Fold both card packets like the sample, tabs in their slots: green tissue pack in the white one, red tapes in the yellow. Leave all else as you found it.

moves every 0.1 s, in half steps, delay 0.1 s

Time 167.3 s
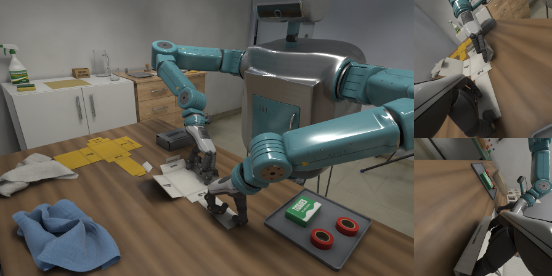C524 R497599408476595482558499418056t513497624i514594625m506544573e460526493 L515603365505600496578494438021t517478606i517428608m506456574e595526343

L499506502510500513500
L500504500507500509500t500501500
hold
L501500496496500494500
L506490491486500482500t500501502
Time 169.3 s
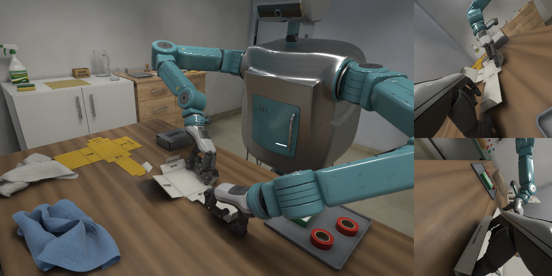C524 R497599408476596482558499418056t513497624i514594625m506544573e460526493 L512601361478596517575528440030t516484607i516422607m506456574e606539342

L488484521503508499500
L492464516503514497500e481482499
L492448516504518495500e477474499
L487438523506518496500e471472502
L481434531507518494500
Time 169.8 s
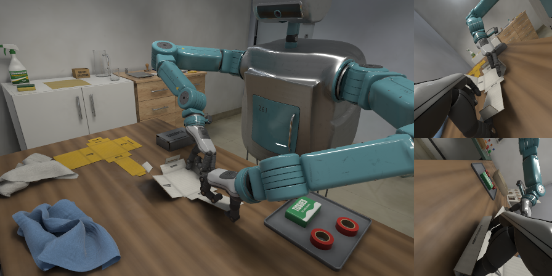C524 R497599408476596482558499418056t513498624i514594625m506544573e460526493 L509593367483596521569527433030t516484607i516422607m506456574e601536342

L476436538505520493500
L472444543504520495500
L470452544504518495500e449494510
L466460549504518495500
L463468556505520493500
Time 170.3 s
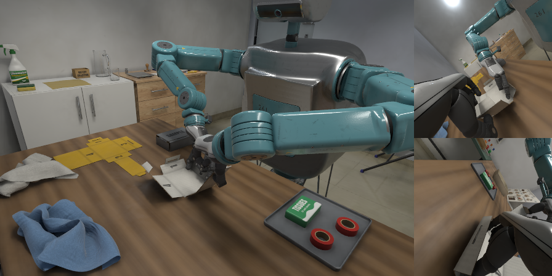C524 R497599408476595482558499418056t513497624i514594625m506544573e460526493 L502578378491596528558527423030t516484607i516422607m506456574e590531344

L459478561503520493500
L458490563501520492500e426508531
L458502563500518494500
L460510559502516494500
L462520554
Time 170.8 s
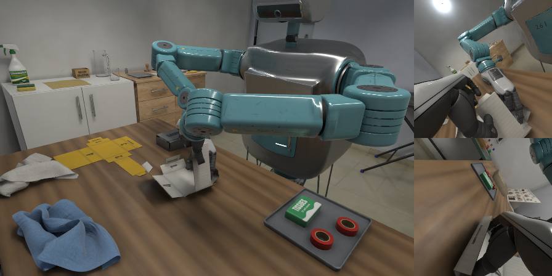C524 R497599408476596482558499418056t513497624i514594625m506544573e460526493 L492574394503595530546526415030t516484607i516422607m506456574e571532351

L463530550
L466540543501500503500
L470546538503500503500e471526525
L475552531507500503500e478530524
L479556526509500504500
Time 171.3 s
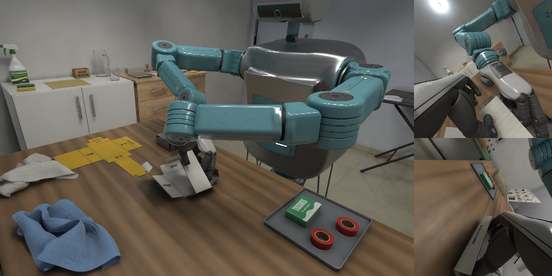C524 R497599408476596482558499418056t513498624i514594625m506544573e460526493 L484583406504595532543527414030t516484607i516422607m506456574e560537359

L485558518513500505500
L489554511514498508500e501564513
L496534505
L500508500
L503474493494500498500
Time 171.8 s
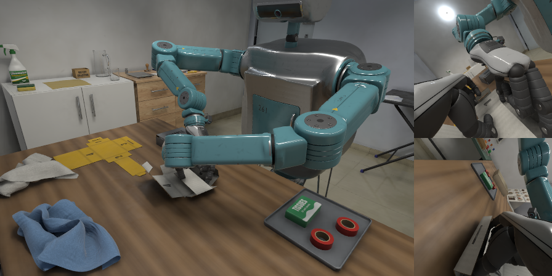C524 R497599408476596482558499418056t513497624i514594625m506544573e460526493 L481595410500591541542537417030t516484607i516422607m506456574e557550364

L507450488487500495500
L511438483485500494500
L514438480490500494500
L515436478e513454484
L515432478
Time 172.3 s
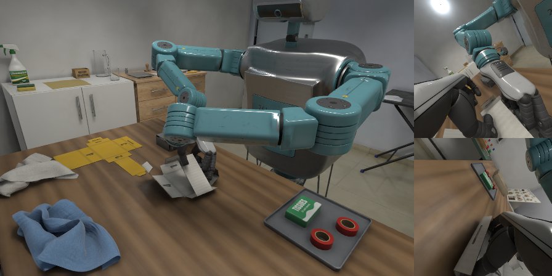C524 R497599408476595482558499418056t513497624i514594625m506544573e460526493 L484581406503595532544528414030t516484607i516422607m506456574e559541360

L517430474
L517436474
L511460483
L505486493
hold
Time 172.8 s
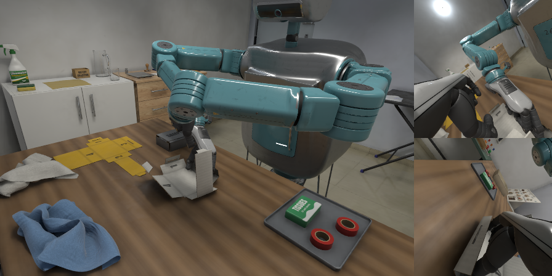C524 R497599408476595482558499418056t513497624i514594625m506544573e460526493 L488567401503595532544528414030t516484607i516422607m506456574e563532356

hold
hold
hold
R497500501 L520492478502488507500t499503503i499497504
R499488502t502501500i500501500m500500501 L542482454504476512500t499508511i499491513e590492447
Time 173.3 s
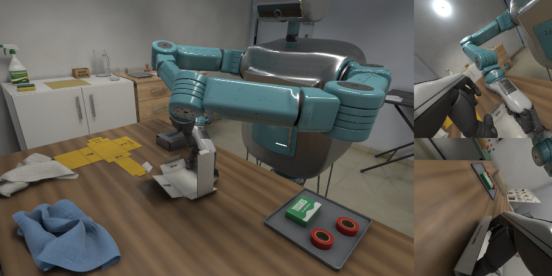C524 R497599408476596482558499418056t513498624i514595625m506544573e460526493 L488567401503595532544528415031t516484607i516422607m506456574e563532356

R500468500501506498500t502495500i500505500 L557478443503470514500t499511515i499487517
R500450500499512497500t501490499i500510499m500500501 L557478447503468514500t499509513
R497454503498524495500 L555478448504468517500t501505506
R498464506499532491500t500495499 L554478446505470515500
R496470505499538491500 L554480446505470515500t501502500e605498485
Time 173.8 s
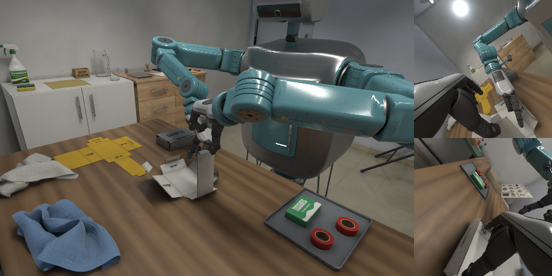C524 R496590408477596485547497412070t515489623i515604624m506544574e459522495 L501561386480592533561538431050t515497624i515408625m506456574e590531344

R496470505499538491500 L553478448505470515500t500502500
R498470506499538491500e502490501 L555478448503470514500t499502500
R496470505501538492500 L551482453503472514500
R498470506500538494500 L531488471503482510500
R496472505498538493500 L511498489
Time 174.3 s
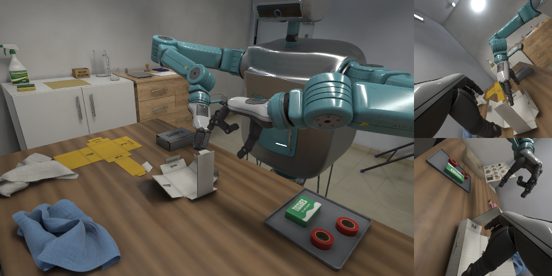C524 R496582410481598492514495401071t515489623i515605624m506544574e459521497 L514555373460587528572549450052t515499624i515408625m506456574e618531343

R496472505499538491500 L499502497
R496472505499538491500
R498470506499536491500
R498470506499536491500e510476487
R495470507501538492500
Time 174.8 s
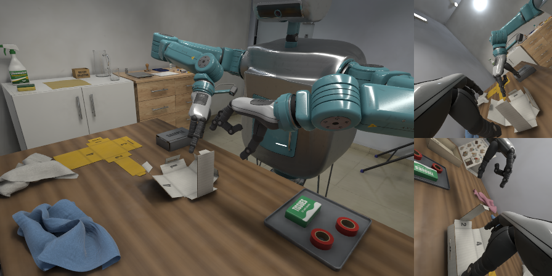C524 R495574412487599496479494402071t515489623i515605624m506544574e460518495 L514555373459587528572549451052t515499624i515408625m506456574e620532343

R495470507501538492500
R496470505499538491500
R498472506498538493500
R497470507500538494500
R497470507501536492500
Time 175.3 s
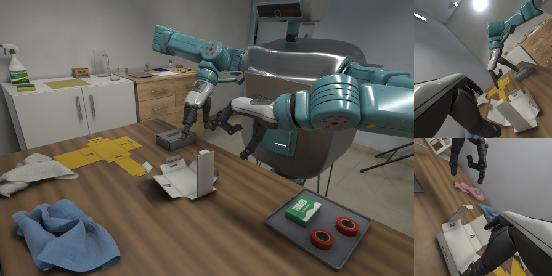C524 R494566414494600499446496416071t515489623i515605624m506544574e462513491 L514555373460587528572549451052t515499624i515408625m506456574e620532343

R495470507499536491500
R496474505498536493500e511476489
R499484504500522496500
R499494502501508498500 L500500500
hold
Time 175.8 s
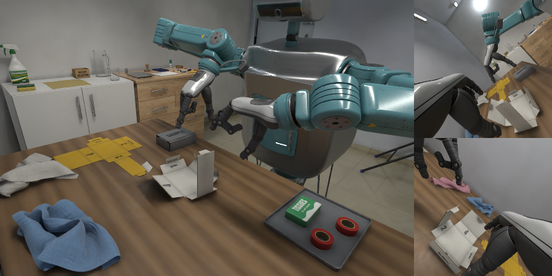C524 R494560415500600500426500433071t515489623i515605624m506544574e465507489 L514555373459587528572549451052t515499624i515408625m506456574e620531343

hold
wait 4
L502498501
hold
hold
hold
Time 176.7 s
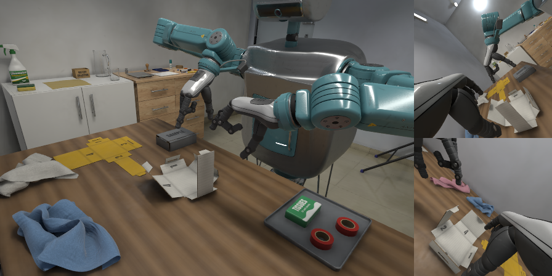C524 R494560415500600500426500433071t515489623i515605624m506544574e465507489 L515555373459587528572549451052t515499624i515408625m506456574e621531343

B499503501
B496511502
B492522505
B488533507
B485543510
B483551511
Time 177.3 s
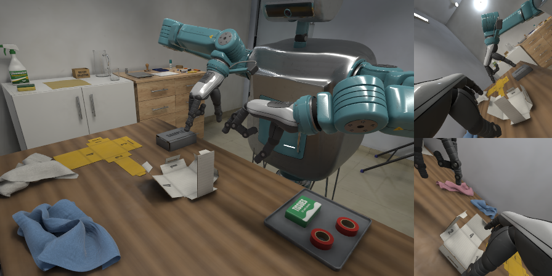C524 R502560409500600500427500432071t515489623i515605624m506544574e473507482 L524555367459587527573549452052t515499624i515408625m506456574e630531339

B481556512
B479559513
B478560513
L500500500 B479558513
B481554512
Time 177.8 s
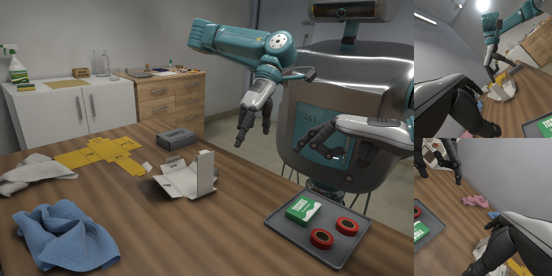C524 R534560388500600500430500429071t515489623i515605624m506544574e501507459 L557555347458587525575549455052t515499624i515408625m506456574e665531324

B484547511
B486539509
B490529506
B494518504
hold
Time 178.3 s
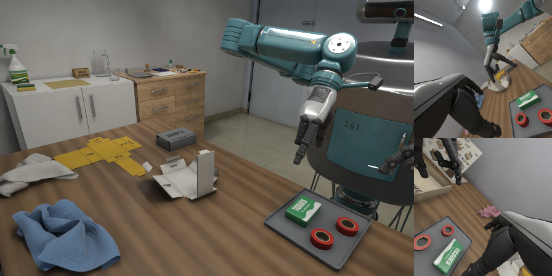C524 R560560372500600500433500426071t515489623i515605624m506544574e524507442 L585555332457587524576549458052t515499624i515408625m506456574e693531313

hold
R497500501
hold
hold
hold
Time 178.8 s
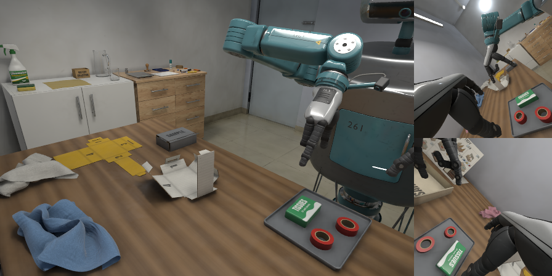C524 R561560371500600500433500426071t515489623i515605624m506544574e525507441 L586555331457587524576549458052t515499624i515408625m506456574e694531312

hold
R501532498
R503564497
R503578499
R503576499
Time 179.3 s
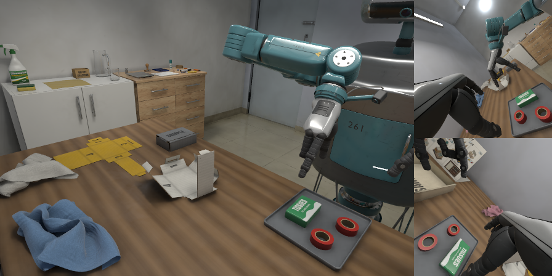C524 R562569370500600500433500426071t515489623i515605624m506544574e525511439 L586555331457587524577549458052t515499624i515408625m506456574e695531312

R503576499e500536485
R503572497
R501546498
hold
hold
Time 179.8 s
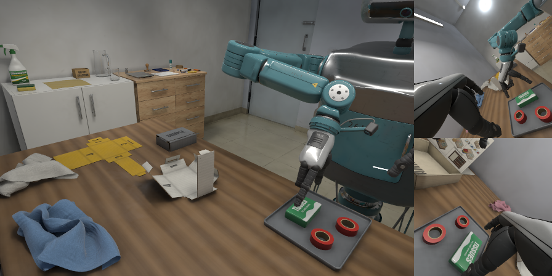C524 R562585370500600500433500426071t515489623i515605624m506544574e524521436 L586555331457587523577549458052t515499624i515408625m506456574e695531312

hold
R500520500500504500500
R500540500500506500500
R500544500502506501500
R500538500
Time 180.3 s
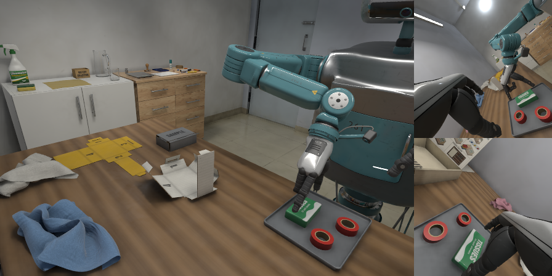C524 R562590370500600500431500428071t515489623i515605624m506544574e525523435 L586555331457587524577549458052t515499624i515408625m506456574e695531312

R502536501
R500532500
R500518500
R500506500
hold
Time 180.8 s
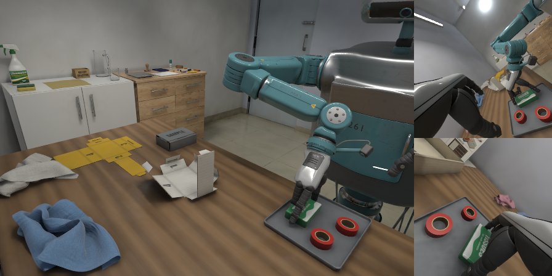C524 R562597370500600501430500428071t515489623i515605624m506544574e525529433 L586555331457587524577549458052t515499624i515408625m506456574e695531312

Rt500508502i500498501
Rt500510501i500492501
Ri500489501
Rt500503500i500499500
Rt500504501i500501500
Rt500508502i500497501m500500497
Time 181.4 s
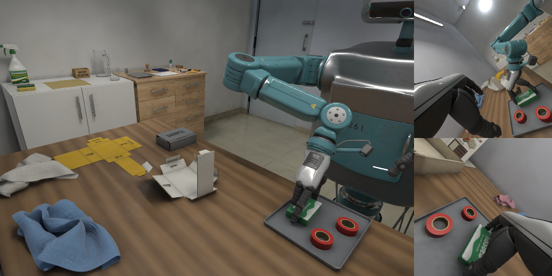C524 R562597370500600501430500428059t515496624i515597626m506544574e525529433 L586555331457587524577549458052t515499624i515408625m506456574e695531312

Ri500493502
Rt500507501i500491502m500500497
Rm500500497
Rm500500497
Rt500507501i500495501m500500497
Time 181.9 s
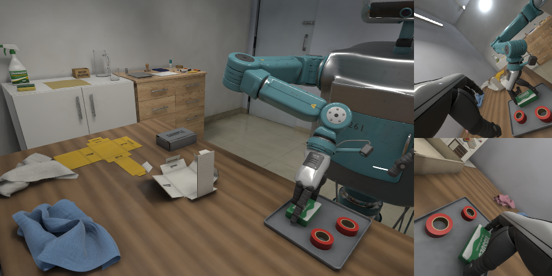C524 R562597370500600501430500428057t515498625i515597626m506544570e525529433 L586555331457587524577549458052t515499624i515408625m506456574e695531312

Rm500500497
R500494500
R500484500m500500497e500484500
R500468500e499474504
R500450500e500466506
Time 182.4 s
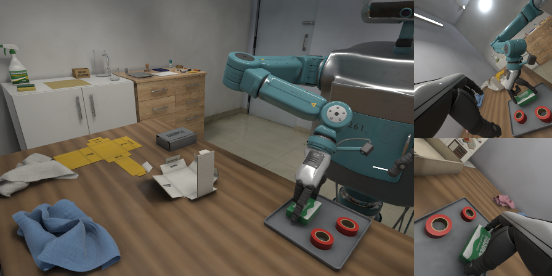C524 R562596370500600501430500428055t515500625i515596626m506544566e525528433 L586555331457587524577549458052t515499624i515408625m506456574e695531312

R500438500m500501498e498462510
R500436496500498500500e501462509
R497448492500490500500
R497464492500476500500
R496478494500466500500
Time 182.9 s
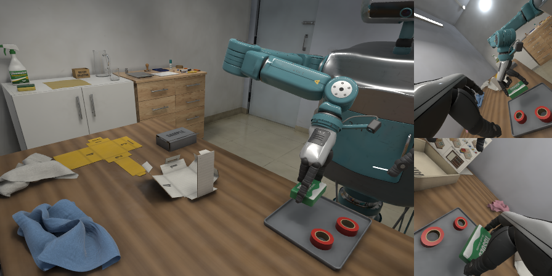C524 R562581369500600500432500426055t515500625i515596626m506545563e525519436 L586555331457587524576549458052t515499624i515408625m506456574e695531312

R496482494500462500500
R497482492500462500500
R497482490498464499500
R495482490498464499500e492492527
R495482491500464500500
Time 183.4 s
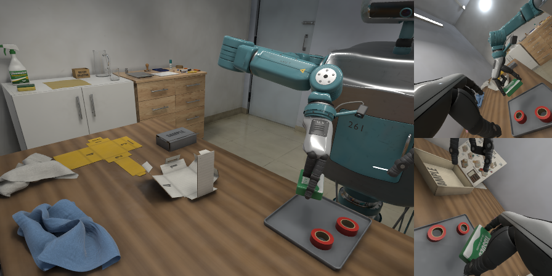C524 R561576367500600500460500408055t515500625i515596626m506545563e521518444 L586555331457587524576549458052t515499624i515408625m506456574e695531312

R495482491500464500500
R497484490501464498500
R497484490501462498500
R495482490500462500500
R495482490500464500500
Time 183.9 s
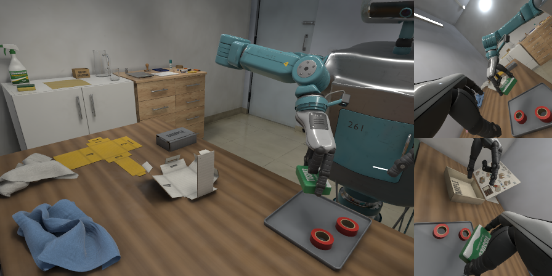C524 R560571365500600500492500400055t515500625i515596626m506545563e520517449 L586555331457587524577549458052t515499624i515408625m506456574e695531312

R495482490500464500500
R495482490500462500500
R495482491500462500500e501500498
R497482490500464500500
R497482490500464500500
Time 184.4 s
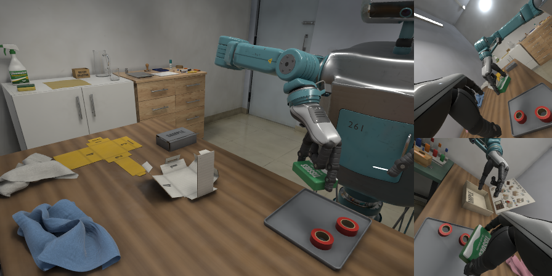C524 R559566362500600500526500403055t515500625i515596626m506545563e519518450 L586555331457587523577549458052t515499624i515408625m506456574e695531312

R495484490500462500500
R494484489500462500500
R495482490499462502500
R497482490499464502500
R498486493500472500500
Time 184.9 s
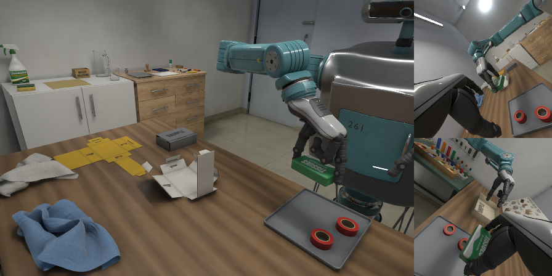C524 R558562359500600500557500418055t515500625i515596626m506545563e520521445 L586555331457587523577549458052t515499624i515408625m506456574e695531312

R499494497500486500500
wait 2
R500500500500500500500
hold
B500499500
B502494499
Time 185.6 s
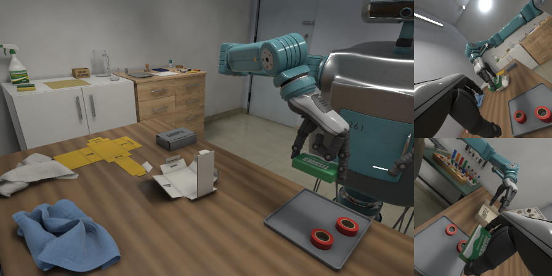C524 R557560358500600500567500426055t515500625i515596626m506545563e521522443 L586555331457587524577549458052t515499624i515408625m506456574e695531312

B506484497
B511472494
B514461492
B517452490
B519446489
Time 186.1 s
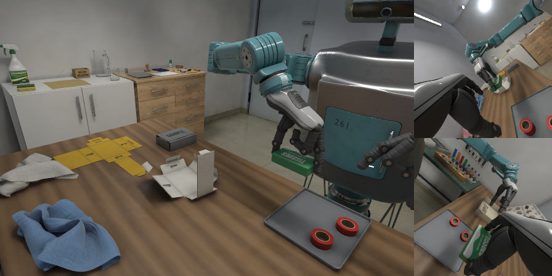C524 R545560365500600500566500424055t515500625i515596626m506545563e510522450 L574555337457587524576549457052t515499624i515408625m506456574e682531317

B520442489
B521441488
R500500500 B521441488
B520444489
B518449490
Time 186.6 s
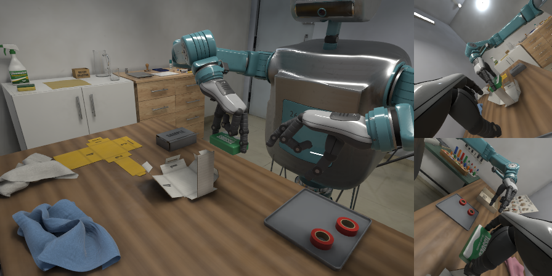C524 R512560385500600500562500422055t515500625i515596626m506545563e480522471 L539555356458587526574549454052t515499624i515408625m506456574e646531331

B516457491
B512466493
B508477495
B504488497
hold
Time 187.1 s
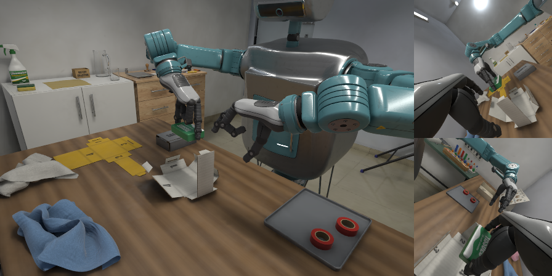C524 R489560400500600500560500420055t515500625i515596626m506545563e460522487 L515555370459587527573549451052t515499624i515408625m506456574e621531341

hold
hold
hold
hold
hold
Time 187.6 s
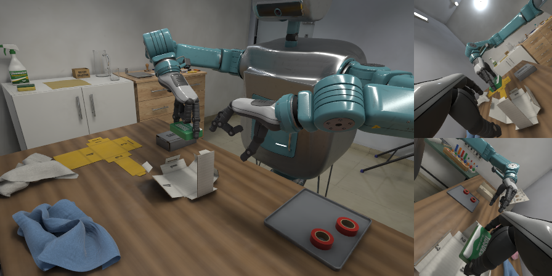C524 R488560401500600500560500420055t515500625i515596626m506545563e460522488 L514555370459587527572549451052t515499624i515408625m506456574e621531342

hold
R500532500
R499566502500502500500
R497582501
R497580501500502500500
R499580502500502500500e498534506
